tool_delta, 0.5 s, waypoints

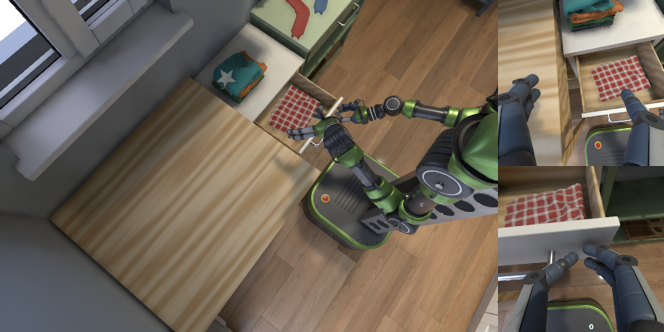R 461 1285 648, -59 67 45, 61 0 79, 7, tips 0 -13 145, 12 11 146, -12 11 147. L 238 1056 478, -53 74 41, 75 18 63, 122, tips 0 70 145, 12 -69 146, -12 -69 146. Base. Camera 1918, 3 96 28, 100 -3 0

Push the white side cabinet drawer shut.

R507500507500500500503t500500500i500505502m500500500 L500500500500500500501t500500500i500500500m500501500 B500500500
